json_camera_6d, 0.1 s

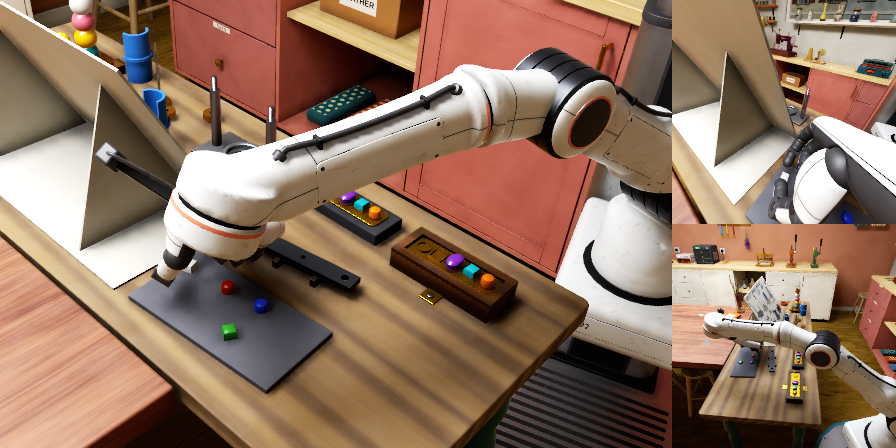R -188 40 951, -47 57 67, 37 -56 74, 11, tips 25 44 155, 25 90 157, 9 62 105, -14 57 94, -30 56 84. Camera 1448, 6 -79 -61
{"arm": {"position": [-0.188, 0.040, 0.951], "rotation": [-0.798, -0.600, -0.055, 0.373, -0.564, 0.737], "gripper": 0.011, "thumb": [0.025, 0.044, 0.155], "index": [0.025, 0.090, 0.157], "middle": [0.009, 0.062, 0.105], "ring": [-0.014, 0.057, 0.094], "little": [-0.030, 0.056, 0.084]}}

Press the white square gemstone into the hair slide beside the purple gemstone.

{"arm": {"position": [-0.188, 0.044, 0.959], "rotation": [-0.793, -0.606, -0.053, 0.377, -0.558, 0.740], "gripper": 0.010, "thumb": [0.025, 0.044, 0.155], "index": [0.026, 0.089, 0.156], "middle": [0.009, 0.062, 0.105], "ring": [-0.014, 0.058, 0.094], "little": [-0.030, 0.056, 0.084]}}
